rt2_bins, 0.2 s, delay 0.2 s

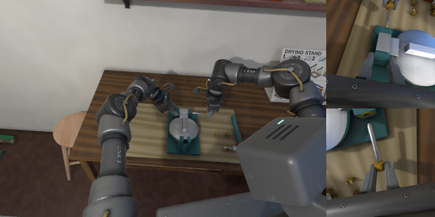R 631 -176 59, 0 0 -100, 98 -22 0, 18. L 668 -16 61, -16 -69 -71, -97 23 0, 28. Base. Camera 33 199 806, 66 -15 -74, -18 -98 4

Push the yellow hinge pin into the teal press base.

0 129 134 128 128 128 128 254 128 128 128 128 128 128 255 128 128 128
